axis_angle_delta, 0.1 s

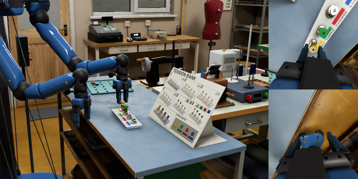R 556 -139 47, 0 0 -100, 0 -100 0, 94. L 652 138 74, 0 0 -100, -53 -85 0, 34. Base. Camera 1311 -1420 652, -34 90 -29, 93 36 1

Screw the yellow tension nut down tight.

right position: 0.0 0.0 0.0
left position: -0.1 0.0 0.0; rotation: 0.00 0.00 1.00 27.0
base: 0.0 0.0 0.0
